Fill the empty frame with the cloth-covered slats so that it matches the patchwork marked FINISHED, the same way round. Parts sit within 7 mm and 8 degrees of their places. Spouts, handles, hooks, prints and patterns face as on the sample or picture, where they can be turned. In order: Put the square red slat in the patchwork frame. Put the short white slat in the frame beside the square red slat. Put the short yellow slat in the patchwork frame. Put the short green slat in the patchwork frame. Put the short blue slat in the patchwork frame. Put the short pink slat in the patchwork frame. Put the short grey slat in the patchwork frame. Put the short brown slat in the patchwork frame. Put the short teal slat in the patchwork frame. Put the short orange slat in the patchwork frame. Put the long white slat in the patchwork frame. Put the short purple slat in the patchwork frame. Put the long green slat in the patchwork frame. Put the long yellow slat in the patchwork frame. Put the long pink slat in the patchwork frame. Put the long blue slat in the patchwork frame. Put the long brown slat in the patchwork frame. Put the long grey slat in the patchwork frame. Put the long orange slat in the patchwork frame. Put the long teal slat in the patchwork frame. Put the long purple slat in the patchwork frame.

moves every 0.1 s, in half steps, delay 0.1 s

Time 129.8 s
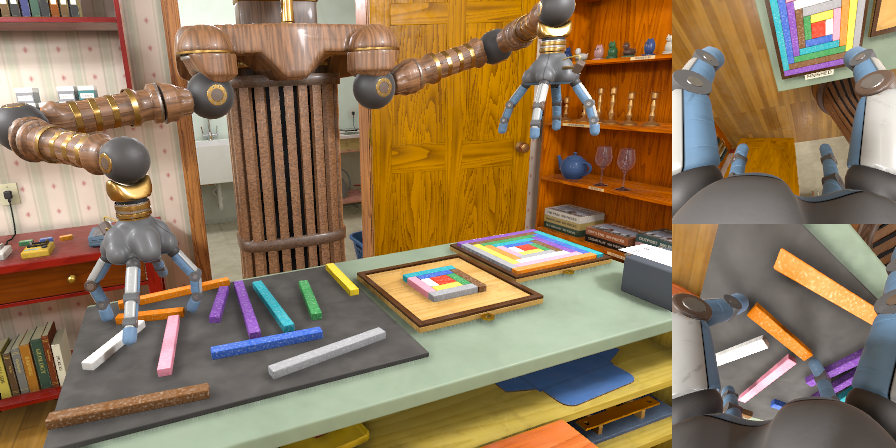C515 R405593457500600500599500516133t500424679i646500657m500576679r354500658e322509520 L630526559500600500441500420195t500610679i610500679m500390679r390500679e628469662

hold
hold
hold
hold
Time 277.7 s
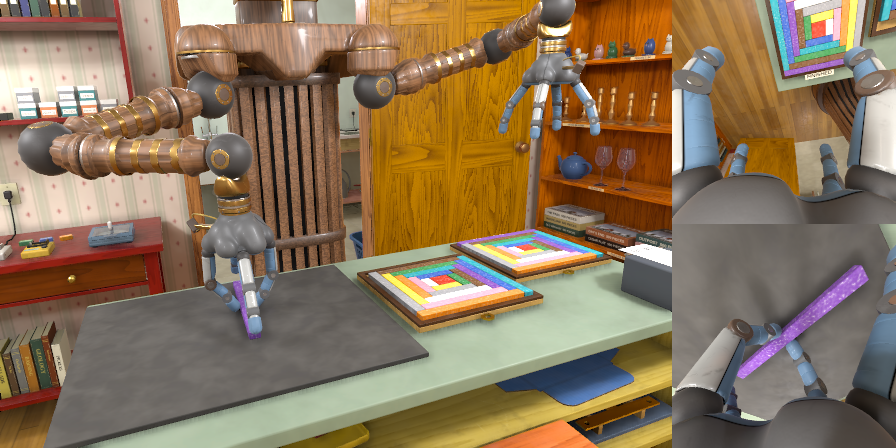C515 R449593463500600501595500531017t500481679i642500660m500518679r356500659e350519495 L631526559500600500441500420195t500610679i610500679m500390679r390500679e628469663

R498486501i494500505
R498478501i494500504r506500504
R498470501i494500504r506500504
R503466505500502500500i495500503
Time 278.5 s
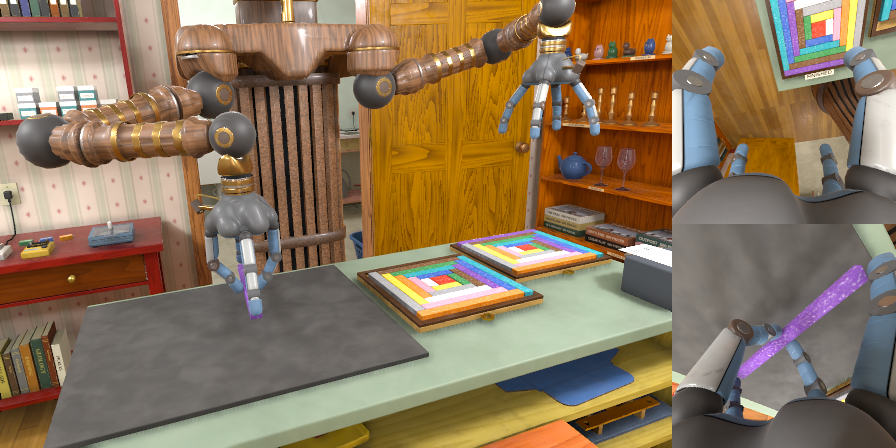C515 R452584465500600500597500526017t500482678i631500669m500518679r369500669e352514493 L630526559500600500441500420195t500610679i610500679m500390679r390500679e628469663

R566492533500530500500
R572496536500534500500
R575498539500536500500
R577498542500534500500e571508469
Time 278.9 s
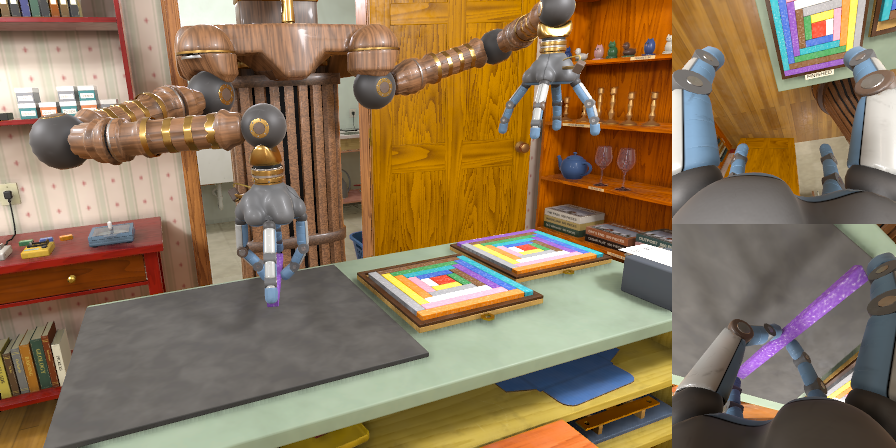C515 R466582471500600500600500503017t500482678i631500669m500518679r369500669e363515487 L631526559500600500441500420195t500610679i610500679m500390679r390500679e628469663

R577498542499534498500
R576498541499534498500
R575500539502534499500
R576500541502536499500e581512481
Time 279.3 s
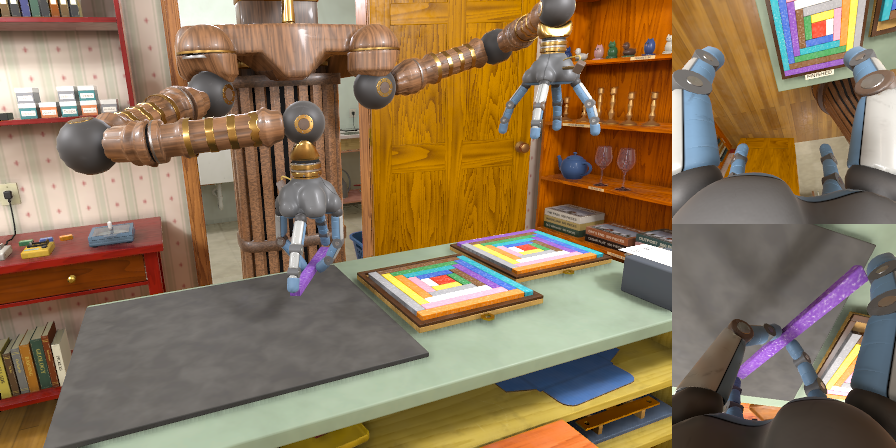C515 R483581480500600500597500477017t500482678i631500669m500518679r369500669e379518481 L631526559500600500441500420195t500610679i610500679m500390679r390500679e628469663

R577498540499536498500e581510484
R577498540499534498500e583510487
R576498541499534498500e585508491
R576498541499534498500e586510495
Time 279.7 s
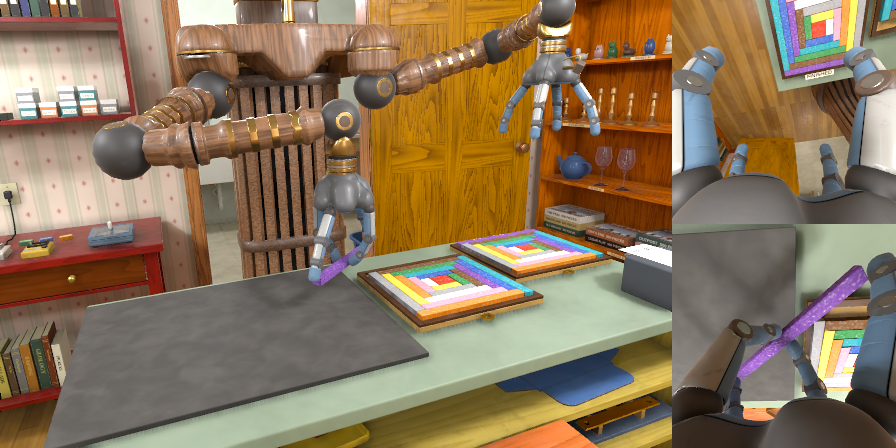C515 R501582489499600500587500451017t500482678i631500669m500518679r369500669e398520477 L631526559500600500441500420195t500610679i610500679m500390679r390500679e628469663

R576500541502534499500e587512500
R575504539502536499500e583508502
R572504538499536498500
R565504536499534498500
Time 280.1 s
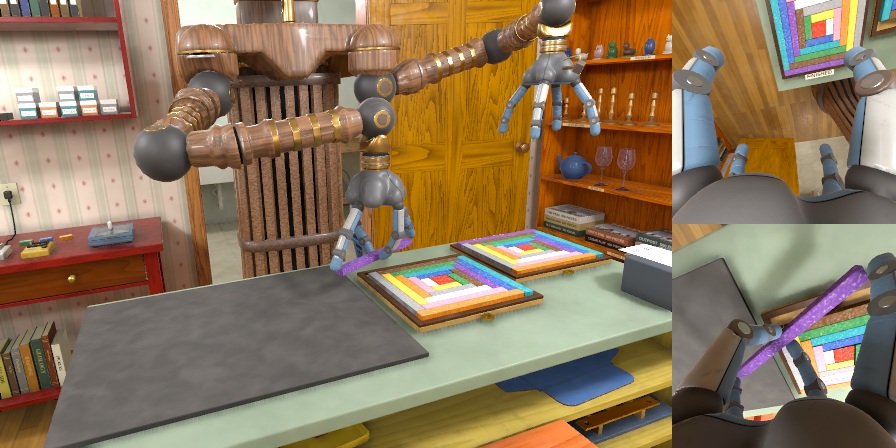C515 R518582497499600501571501430017t500482678i631500669m500518679r369500669e416521477 L631526559500600500441500420195t500610679i610500679m500390679r390500679e628469663

R560508532499534498500
R551510526499532498500
R541510525501530497500
R531510520501524497500
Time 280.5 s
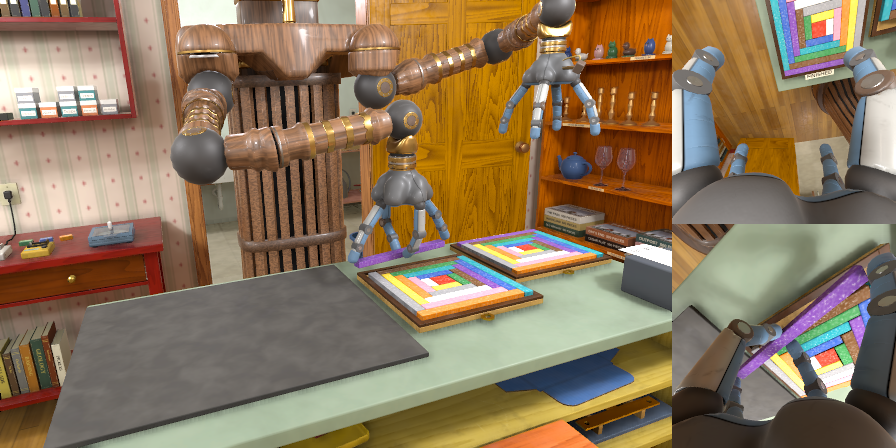C515 R532584504499600500550501414016t500482678i631500669m500518679r369500669e432524479 L631526559500600500441500420195t500610679i610500679m500390679r390500679e628469663

R523508513499518498500e526504507
R516504509499512498500
R507502507499506498500
R502500503
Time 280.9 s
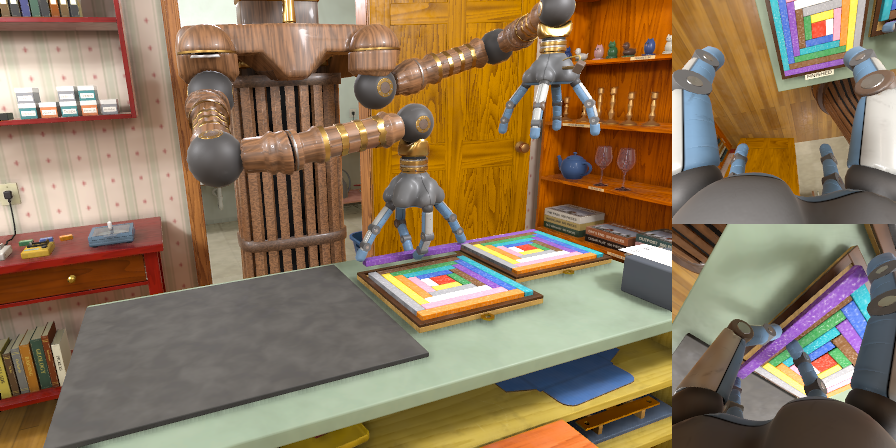C515 R538586507499600500537500407016t500482678i631500669m500518679r369500669e438526481 L631526559500600500441500420195t500610679i610500679m500390679r390500679e628469663

hold
R498498501
hold
hold
R493504504492502496500
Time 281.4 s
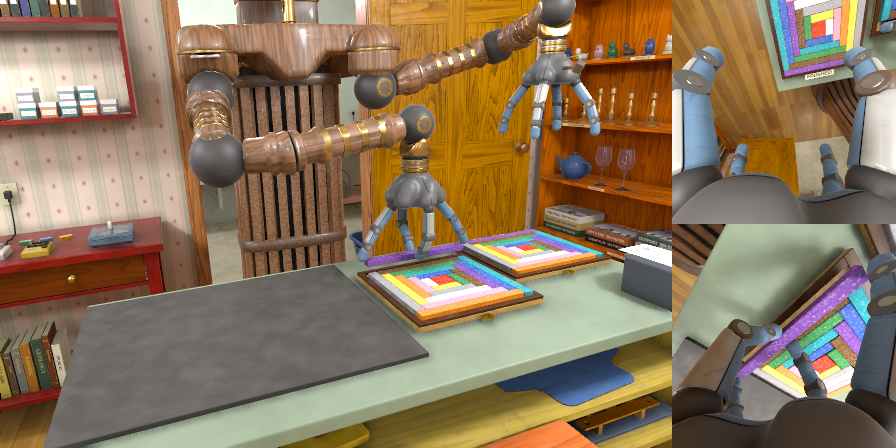C515 R538586507500600500536500407016t500482678i631500669m500518679r369500669e438526481 L631526559500600500441500420195t500610679i610500679m500390679r390500679e628469663

R490508507486502493500
R491512508484502494500
R493512507484500494500
R496508505
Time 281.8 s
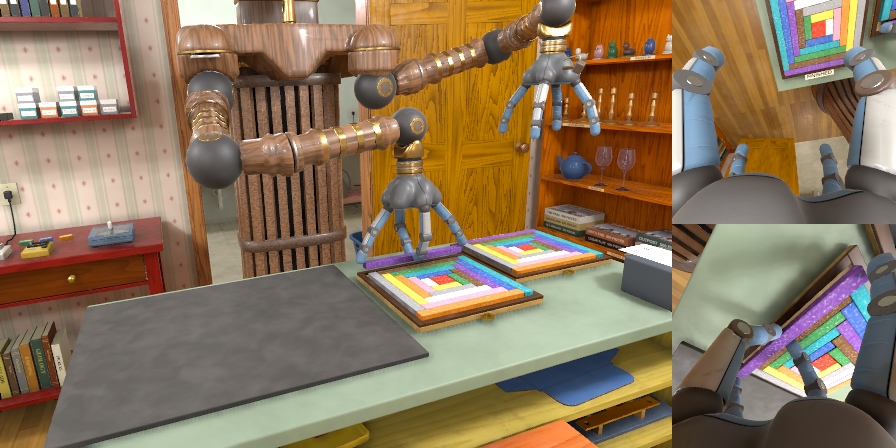C515 R538588508503600491535491407016t500482678i631500669m500518679r369500669e436527481 L631526559500600500441500420195t500610679i610500679m500390679r390500679e628469663

R498504501496500498500
R499502498497500499500
R499500498497500499500
R499498498494500499500
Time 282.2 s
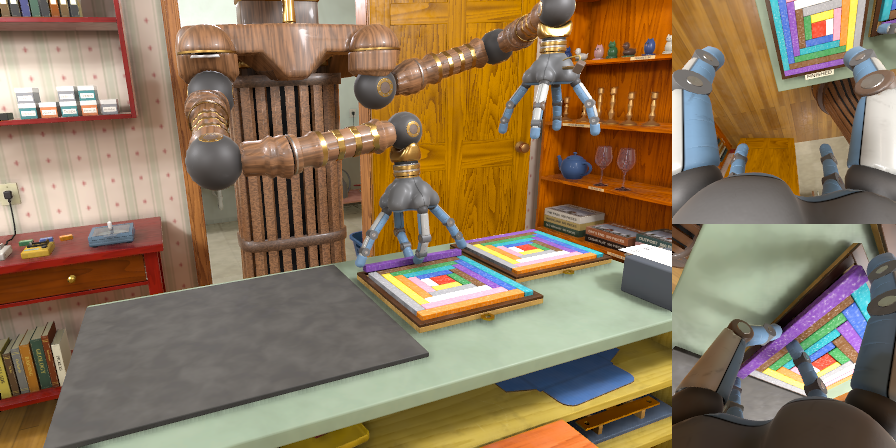C515 R538590508505599486535485407016t500482678i631500669m500518679r369500669e436527481 L631526559500600500441500420195t500610679i610500679m500390679r390500679e628469663

R497500499494500499500
R498500501494500502500
R499500503494500502500
R501500504496500501500
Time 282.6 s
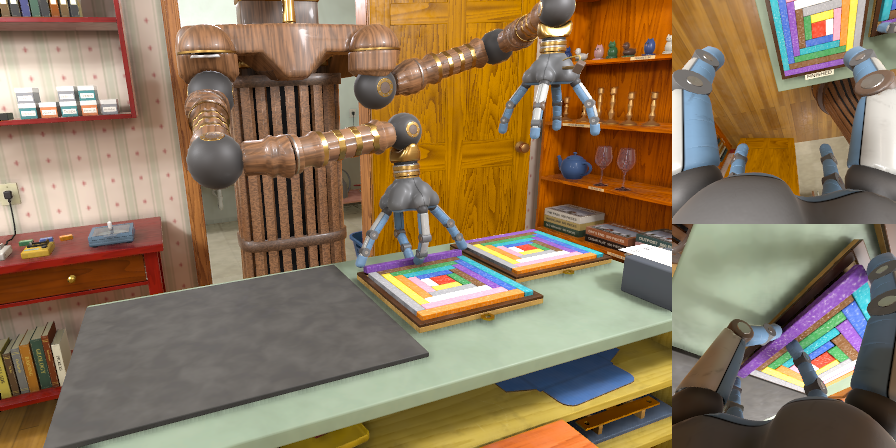C515 R538590507505598483535482408016t500482678i631500669m500518679r369500669e437527481 L631526559500600500441500420195t500610679i610500679m500390679r390500679e628469663

R499500503497500499500e510492501
R499500503497500499500
hold
hold
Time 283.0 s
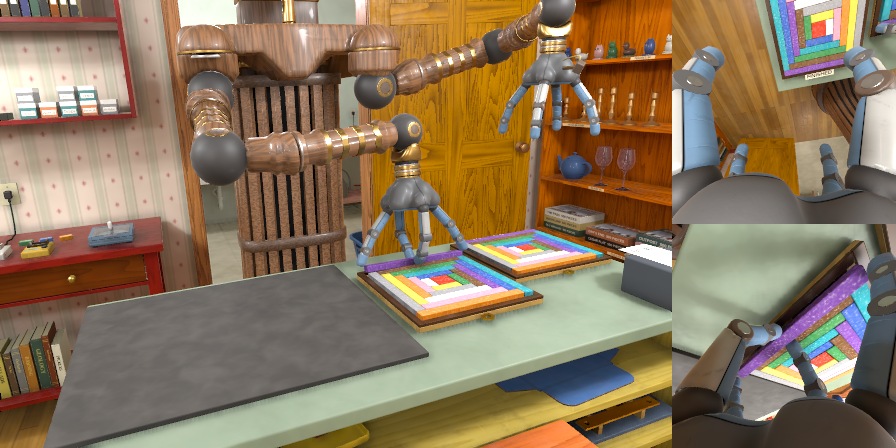C515 R538590508505598480535479409016t500482679i631500669m500518679r369500669e439525481 L631526559500600500441500420195t500610679i610500679m500390679r390500679e628469662

hold
Rt500502500m500497499
Rt500501500m500500501
Rt500499500m500501500
Rt500498499m500502500
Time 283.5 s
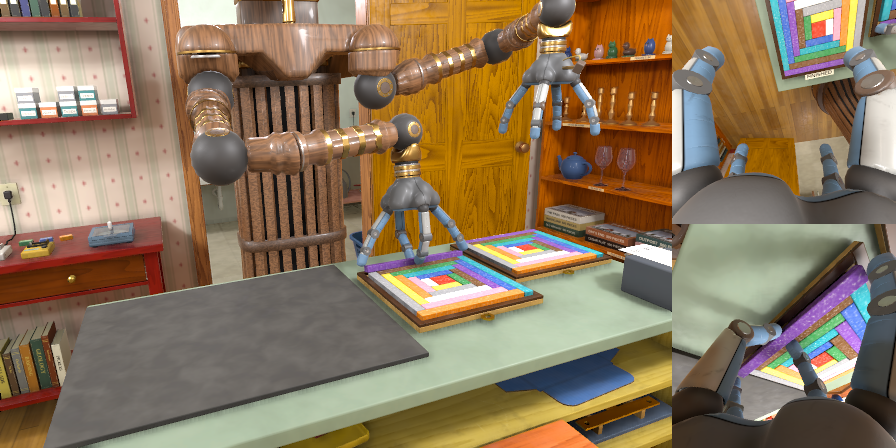C515 R538590508505598479535479409017t500481679i631500669m500518679r369500669e439525481 L631526559500600500441500420195t500610679i610500679m500390679r390500679e628469663

Rt500498499m500503499
Rt500497500m500504500
Rt500495500i506500496m500507500r494500496
Rt500494501i510500493m500505501r489500493
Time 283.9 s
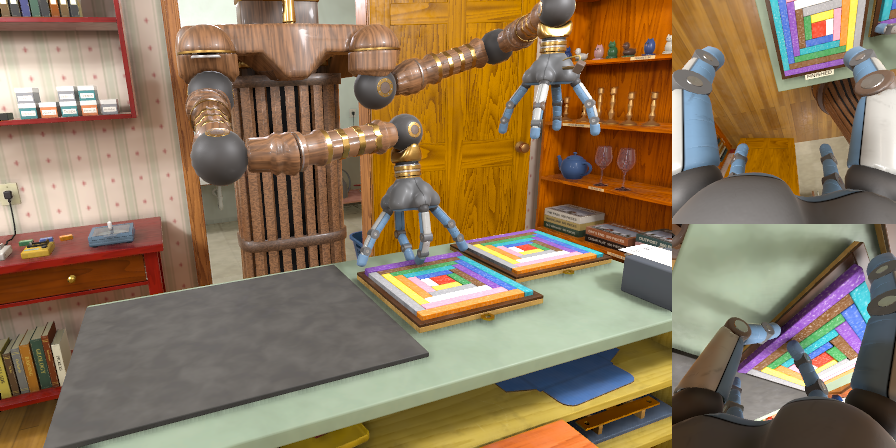C515 R538590508505598480535479409022t500479678i631500669m500521678r369500669e439525481 L631526559500600500441500420195t500610679i610500679m500390679r390500679e628469663

Rt500494501i510500493r488500491
Rt500498500i508500494r492500493
Rt500501500i506500495r495500496
Rr497500497
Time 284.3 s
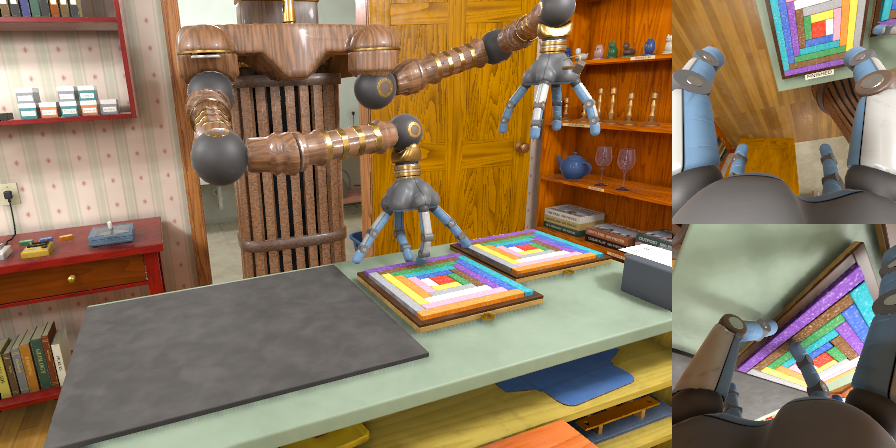C515 R538590508505598480535479409033t500473679i641500661m500525679r358500661e439525481 L631526559500600500441500420195t500610679i610500679m500390679r390500679e628469663

R497496499503500501500i503500498
R497490499506500501500
R497482499511500502500
R498474501517500503500r497500497
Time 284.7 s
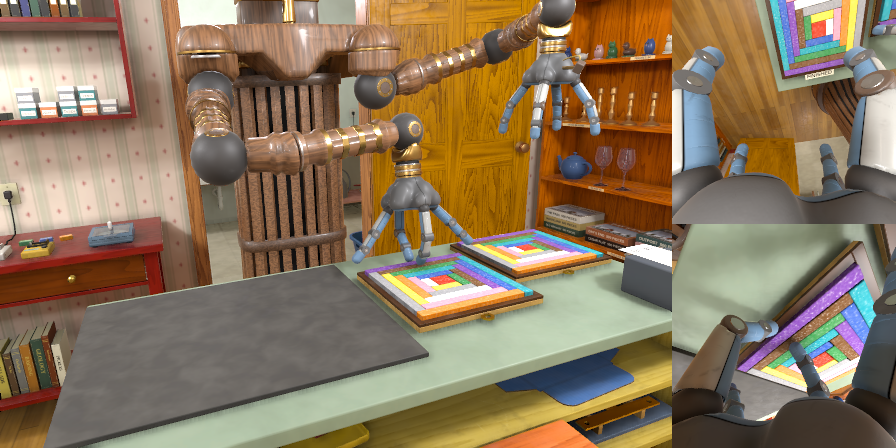C515 R538590508505598482535481408031t500475679i646500657m500525679r359500662e439525481 L631526559500600500441500420195t500610679i610500679m500390679r390500679e628469663

R499474498521500505500r497500498
R499476498523502506500r494500495
R497484499519502504500r495500496
R497492499508500502500r496500497
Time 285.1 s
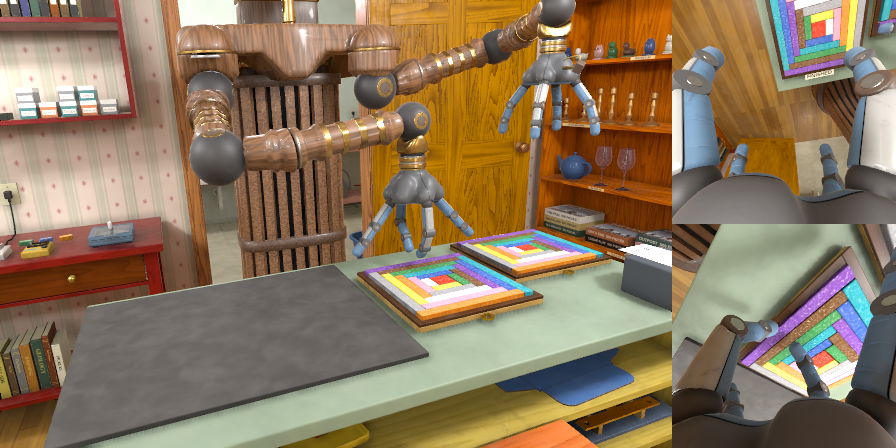C515 R538585508501600496535496406031t500475679i646500658m500525679r358500661e438525481 L631526559500600500441500420195t500610679i610500679m500390679r390500679e628469663

hold
hold
hold
R485468496t500495500m500505500e496478493
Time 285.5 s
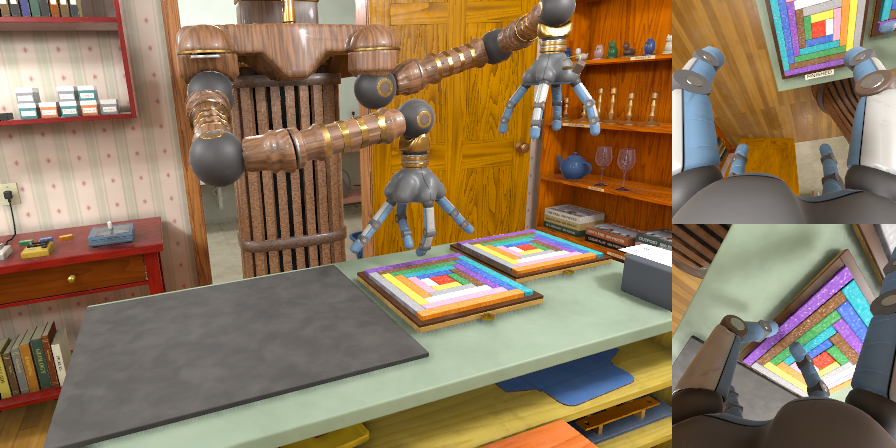C515 R538584508500600500535500406031t500475679i646500658m500525679r355500658e438526481 L631526559500600500441500420195t500610679i610500679m500390679r390500679e628469663

R473436489500502500500t500489500m500511500e483456485
R455426480500506500500t500485500m500515500e463430477
R441432473500508500500t500483500m500518500e447436478
R425446464500510500500t500483500m500518500e431462484
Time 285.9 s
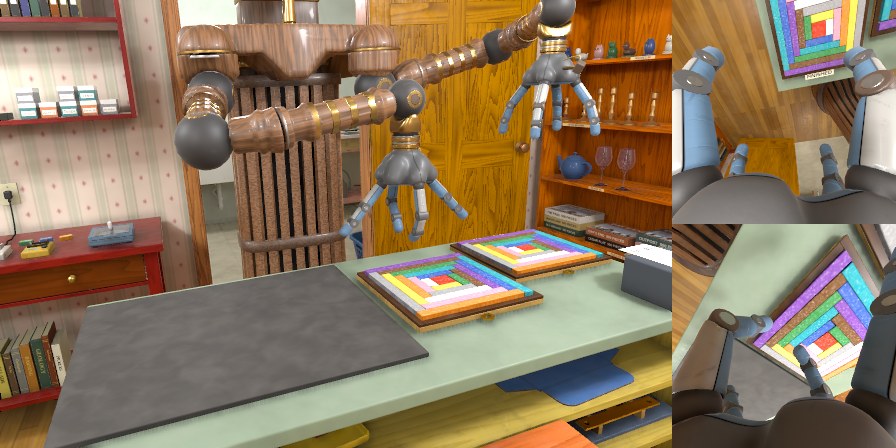C515 R531572504500600500532500405056t500461679i646500658m500537679r355500659e433517478 L631526559500600500441500420195t500610679i610500679m500390679r390500679e628469663

R414462459500510500500t500483500m500519500e415456485
R410472457501510502500t500488500m500514500e410448488
R412474458501512502500t500493500e410466495
R419482463501512502500e423486501
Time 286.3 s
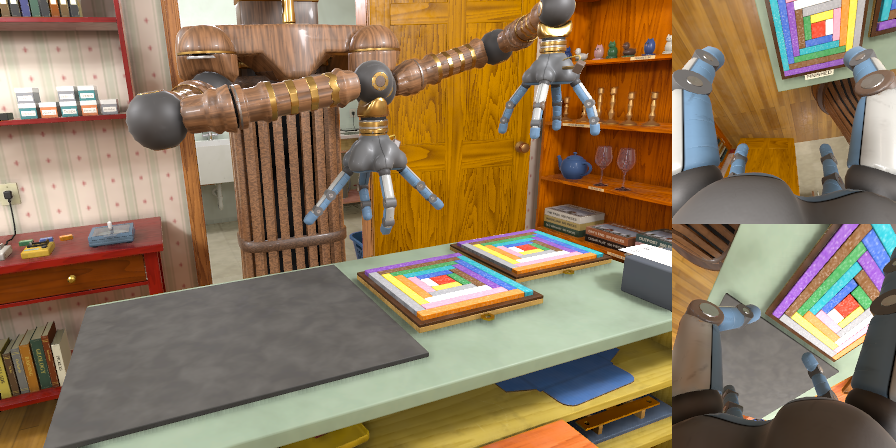C515 R514563495500600500525499403096t500442679i646500658m500558679r355500659e414506474 L630526559500600500441500420195t500610679i610500679m500390679r390500679e628469663

R429488466501512502500e430496504
R439492471501510502500e446498505
R450494476500508500500e458498506
R462498482500508500500
